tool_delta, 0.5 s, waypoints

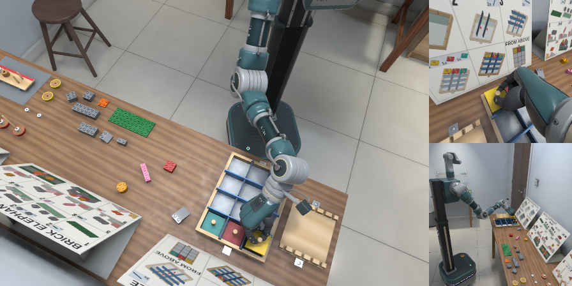R 149 822 136, 19 87 -47, -95 3 -32, 3, tips 15 33 124, 16 57 126, 6 45 63, -10 43 56, -22 41 51. Base. Camera 901, 3 89 46, 100 -3 0

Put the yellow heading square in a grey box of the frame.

R496500507500500500497t501509497i502491497m500500500r500500500l500500500 B500499500
